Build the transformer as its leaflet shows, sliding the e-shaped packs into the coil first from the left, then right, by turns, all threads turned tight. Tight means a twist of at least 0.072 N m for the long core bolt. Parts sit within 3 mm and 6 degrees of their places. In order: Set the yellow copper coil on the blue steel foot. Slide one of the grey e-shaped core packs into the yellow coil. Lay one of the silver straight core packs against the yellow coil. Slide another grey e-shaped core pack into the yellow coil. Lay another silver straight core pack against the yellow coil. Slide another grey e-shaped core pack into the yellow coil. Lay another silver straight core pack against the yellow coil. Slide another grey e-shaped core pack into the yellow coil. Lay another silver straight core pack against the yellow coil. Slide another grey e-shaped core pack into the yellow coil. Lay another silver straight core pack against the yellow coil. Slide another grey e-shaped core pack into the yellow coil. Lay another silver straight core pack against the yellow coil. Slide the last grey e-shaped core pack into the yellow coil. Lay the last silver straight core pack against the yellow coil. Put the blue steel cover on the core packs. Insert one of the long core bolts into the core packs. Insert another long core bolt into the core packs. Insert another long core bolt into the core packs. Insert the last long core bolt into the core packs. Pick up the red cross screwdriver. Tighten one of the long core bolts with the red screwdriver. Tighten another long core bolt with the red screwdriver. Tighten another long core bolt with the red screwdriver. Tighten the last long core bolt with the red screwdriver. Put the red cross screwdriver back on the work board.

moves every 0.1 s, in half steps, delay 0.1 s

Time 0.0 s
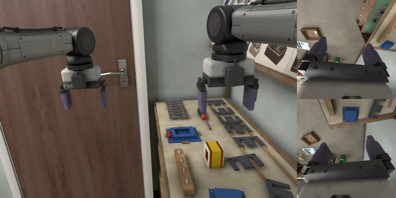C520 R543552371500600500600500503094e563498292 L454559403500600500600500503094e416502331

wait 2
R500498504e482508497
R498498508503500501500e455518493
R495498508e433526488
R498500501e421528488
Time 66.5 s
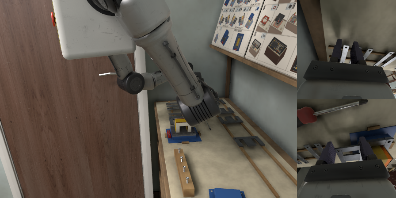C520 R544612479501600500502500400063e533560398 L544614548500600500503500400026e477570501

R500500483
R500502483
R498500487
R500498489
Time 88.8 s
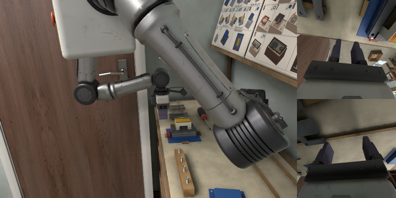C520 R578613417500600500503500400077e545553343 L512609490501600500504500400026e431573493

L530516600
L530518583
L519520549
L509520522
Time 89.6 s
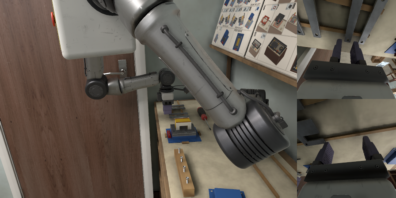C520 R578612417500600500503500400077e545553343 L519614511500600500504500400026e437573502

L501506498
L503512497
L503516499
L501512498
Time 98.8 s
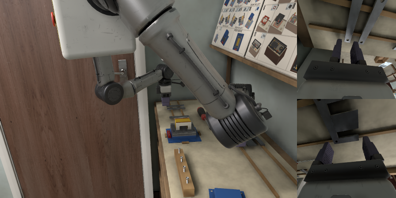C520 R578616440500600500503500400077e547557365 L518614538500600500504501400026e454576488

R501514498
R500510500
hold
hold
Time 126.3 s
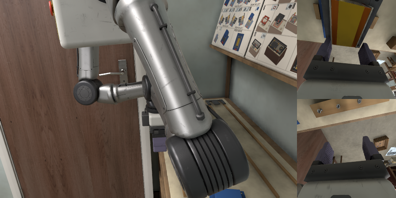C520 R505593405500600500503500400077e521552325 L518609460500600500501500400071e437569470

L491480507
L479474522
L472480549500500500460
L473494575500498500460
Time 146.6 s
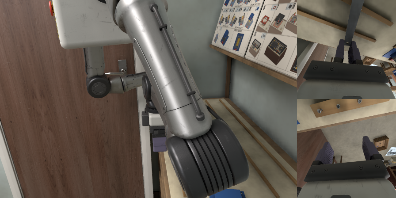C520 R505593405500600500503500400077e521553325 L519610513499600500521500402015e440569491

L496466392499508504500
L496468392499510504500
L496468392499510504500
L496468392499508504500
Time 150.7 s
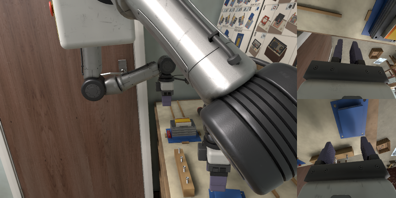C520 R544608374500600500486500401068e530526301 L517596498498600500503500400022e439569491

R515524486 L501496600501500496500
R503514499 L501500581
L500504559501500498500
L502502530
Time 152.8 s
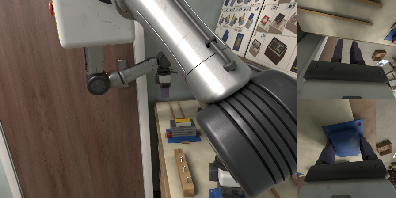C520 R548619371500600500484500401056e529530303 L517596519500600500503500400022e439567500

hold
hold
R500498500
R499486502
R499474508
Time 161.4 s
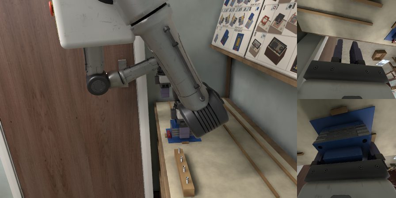C520 R531617462500600499502499400080e532559382 L517596519500600500503500400022e439567500

R500500500500500500512
hold
hold
hold
hold
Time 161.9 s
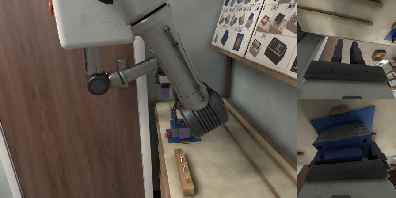C520 R531617462500600499502499400092e532559382 L517596519500600500503500400022e439567500

hold
R489500500
R471500498
R446500498
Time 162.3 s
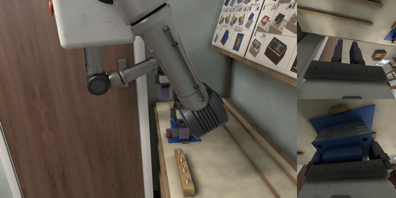C520 R529617462500600499502499400092e531560381 L517596519500600500503500400022e439567500

R427502497501500498500
R426504499501500496500
R442506501500500494500e476510502
R466504501
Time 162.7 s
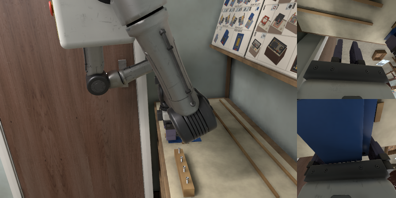C520 R514617462503600500502500400092e525563381 L517596519500600500503500400022e439567500

hold
hold
R501500498500500500467
hold
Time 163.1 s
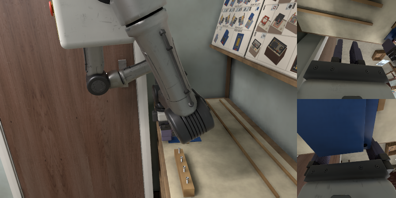C520 R513618462503600500502499400092e524563382 L517596519500600500503500400022e439567500

hold
hold
hold
hold
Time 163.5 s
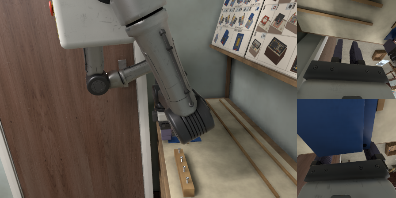C520 R513618462504600500502499400071e524563381 L517596519500600500503500400022e439567500

hold
hold
hold
R502500501
R504500501
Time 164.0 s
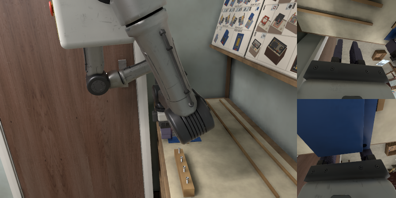C520 R513618462503600499502499400059e524563381 L517596519500600500503500400022e439567500

R508500501
R508500501
R509500499
R506500500
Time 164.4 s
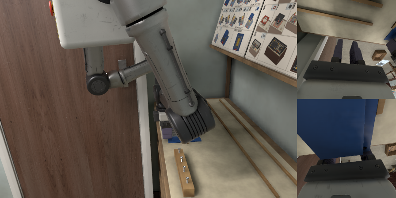C520 R514618462503600500502499400059e525563382 L517596519500600500503500400022e439567500

hold
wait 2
R502500501
R496496501
R489482500
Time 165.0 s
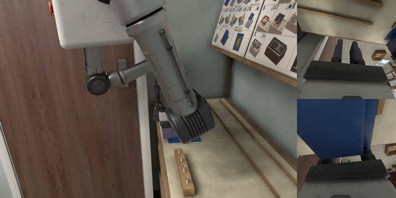C520 R514617462504600499502499400059e524563382 L517596519500600500503500400022e439567500

R484468497500500500463
R486454480
R491446459
R496452433e518496436
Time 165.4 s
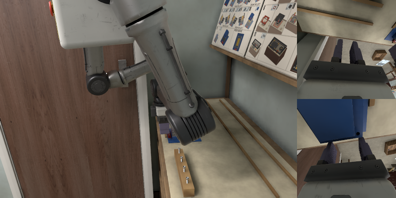C520 R511608458504600500502500400056e525563377 L517596519500600500503500400022e439567500

R500466411499500502500e519494416
R511484398499500504500e518490400
R524494396e519482394
R539498401499500502500e524472396
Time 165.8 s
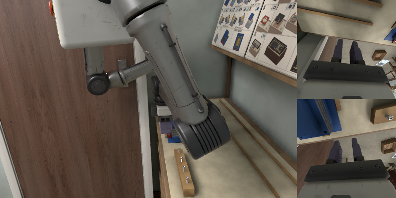C520 R514604438502600500502500400022e529561358 L517596519500600500503500400022e439567500

R549500409501500503500
R553504421
R550508437499500502500
R532514463
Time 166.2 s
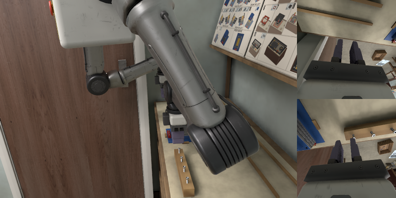C520 R524604421501600500502500400022e533554340 L517596519500600500503500400022e439567500

R514516486
R501512498
R500506500
hold
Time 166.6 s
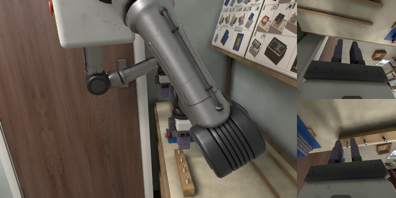C520 R526607419500600500502500400022e533553338 L517596519500600500503500400022e439567500

hold
R500504500
R500510500
R500514500
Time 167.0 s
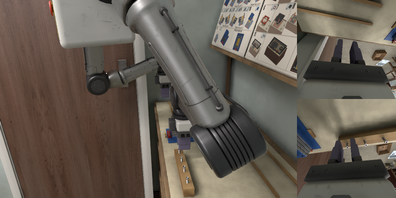C520 R526608419500600500502500400022e533553338 L517596519500600500503500400022e439567500

R499512502
hold
R500502500
R500500500500500500485
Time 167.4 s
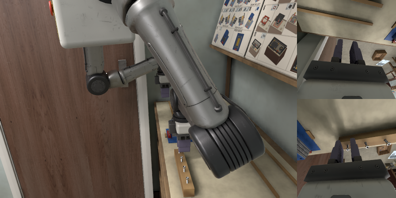C520 R526609419500600500502500400022e533553339 L517596519500600500503500400022e439567500

hold
hold
hold
hold
hold
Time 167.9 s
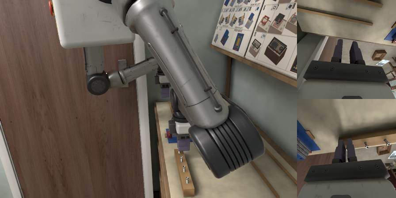C520 R526609419500600500502500400008e533553339 L517596519500600500503500400022e439567500

hold
R500492500
R500482500
R501470498
R500460500e515492499
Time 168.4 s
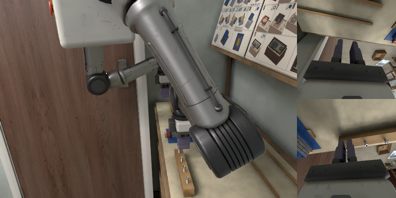C520 R526606419500600500502500400008e533553338 L517596519500600500503500400022e439567500

R503452510
R509448522
R517450548
R527458573
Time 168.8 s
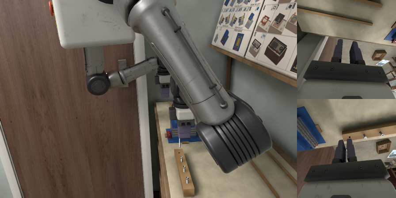C520 R528595424500600500502500400008e537553343 L517596519500600500503500400022e439567500

R533466592
R535472597e528500599
R535474597e528494599
R537476598
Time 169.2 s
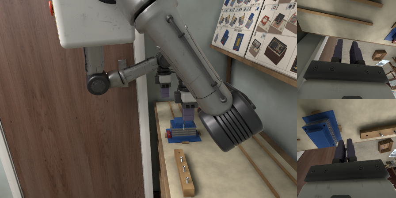C520 R535589444500600500502500400008e543553363 L517596519500600500503500400022e439567500

R537484600
R535492599
R532510590
R527524573502498501500
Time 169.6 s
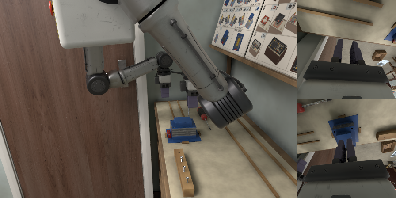C520 R542588464500600500502499400008e545551383 L517596519500600500503500400022e439567500

R517532547
R507534522
R502528505
R501518498
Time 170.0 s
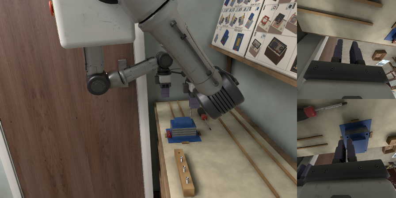C520 R544594471500600500503500400008e543550389 L517596519500600500503500400022e439567500

hold
hold
hold
R500502500
R502504501
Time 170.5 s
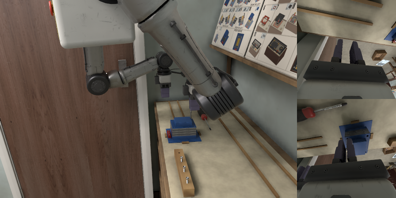C520 R544595471500600500503500400008e543551389 L517596519500600500503500400022e439567500

R502506501
R502508501
R500508500
R500506500
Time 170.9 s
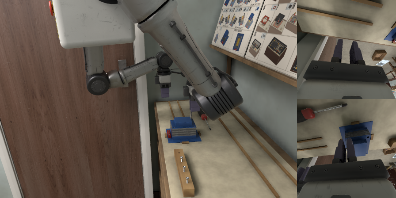C520 R545596471500600500503500400008e543551389 L517596519500600500503500400022e439567500

R500504500
hold
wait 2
R501500498
hold
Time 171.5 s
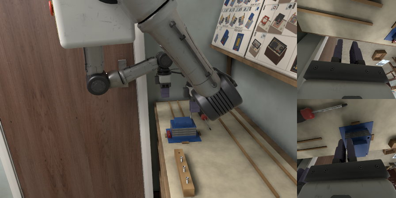C520 R545597471500600500503500400008e543551389 L517596519500600500503500400022e439567500

R501502498
R500506500
R500512500
R498520499e502500501
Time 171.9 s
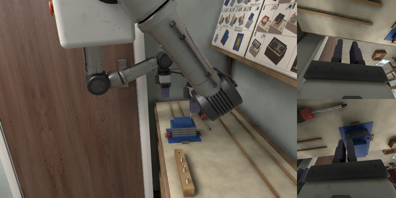C520 R545597471500600500503500400008e543551389 L517596519500600500503500400022e439567500

R499530497
R499538496
R496546494498502499500
R493546491
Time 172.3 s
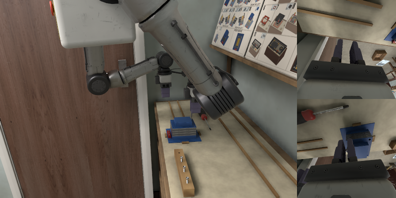C520 R545601471499600500503500400009e542551389 L517596519500600500503500400022e439567500

R496530494
R499522496
R499518496
hold
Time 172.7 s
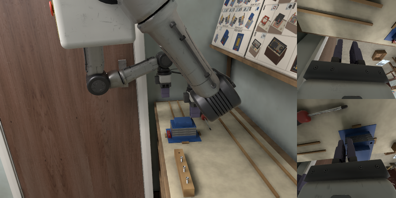C520 R545603471499600500502500400009e542552389 L517596519500600500503500400022e439567500

hold
hold
R499508497
R499506497
R499500497
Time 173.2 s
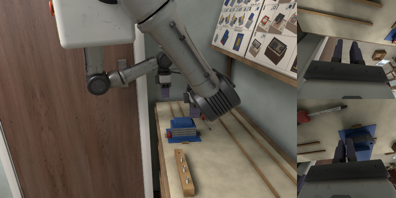C520 R545603471499600500502500400008e542552389 L517596519500600500503500400022e439567500

R499498497
hold
R498502499
R498508499
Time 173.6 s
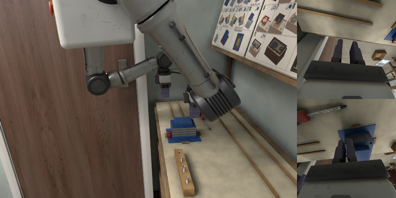C520 R545603470500600500502500400008e542552389 L517596519500600500503500400022e439567500

R498512499
R500514500
R499516497
hold
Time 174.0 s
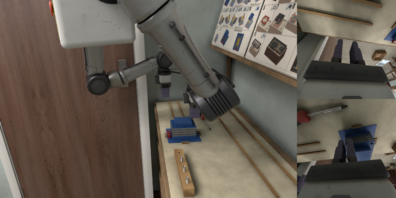C520 R545604471500600500502500400009e541552389 L517596519500600500503500400022e439567500

hold
R498510495
R498506495
R499502497
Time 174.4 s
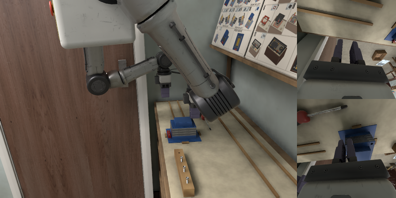C520 R545604471499600500502500400008e541552389 L517596519500600500503500400022e439567500

R499496497
hold
R503498499
R502506501
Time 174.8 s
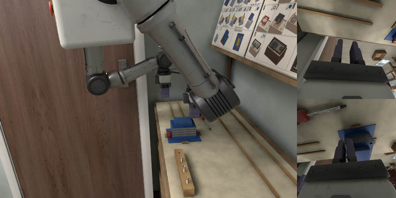C520 R545603470500600500502500400008e541552389 L517596519500600500503500400022e439567500

R502510501
R500510500
R500512500
R499512497
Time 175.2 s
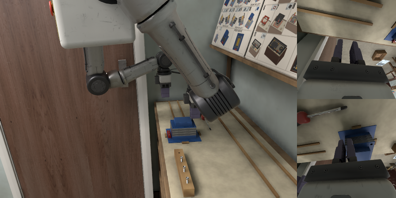C520 R545604471500600500502500400008e541552389 L517596519500600500503500400022e439567500

hold
hold
R497508497
R497504497
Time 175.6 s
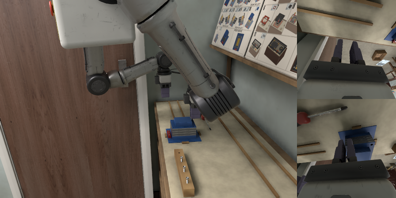C520 R545604471499600500502500400008e541552389 L517596519500600500503500400022e439567500

R497500497
R497498497
R498500499
R498506499
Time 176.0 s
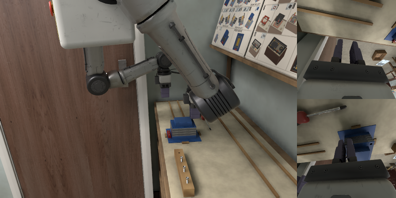C520 R545604470500600500502500400008e541552389 L517596519500600500503500400022e439567500

R498508499
R498510499
hold
R499510497
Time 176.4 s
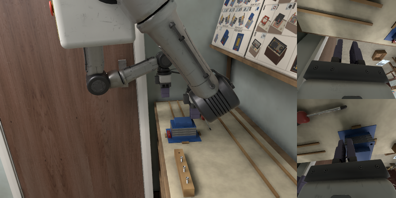C520 R545604471500600500502500400008e541552389 L517596519500600500503500400022e439567500

hold
hold
R499506496
R499504497
R499500497
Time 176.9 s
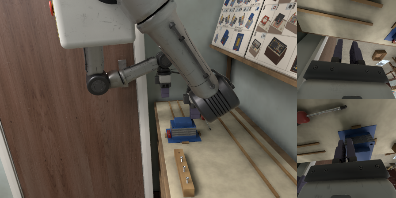C520 R545604470499600500502500400008e541552389 L517596519500600500503500400022e439567500

R498498499
R499500502
R499504502
R501508503
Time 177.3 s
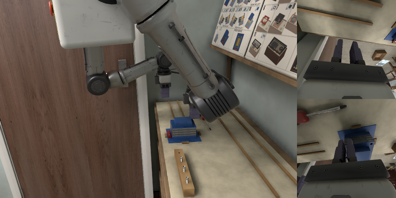C520 R545604470500600500502500400008e541552389 L517596519500600500503500400022e439567500

R500508500
hold
hold
hold
R500500500500500500507
